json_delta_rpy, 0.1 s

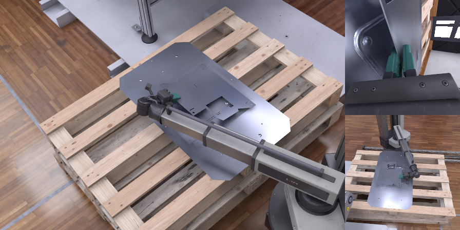R 562 -534 428, -74 -52 -43, -35 -25 90, 7. Base. Camera 500 749 1978, 4 -61 -79, -99 5 -9

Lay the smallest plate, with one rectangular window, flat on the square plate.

{"arm": {"position": {"x": 7.5, "y": 2.6, "z": -2.2}, "rotation": {"roll": 0.2, "pitch": -0.4, "yaw": 0.3}, "grip": 0.00}}
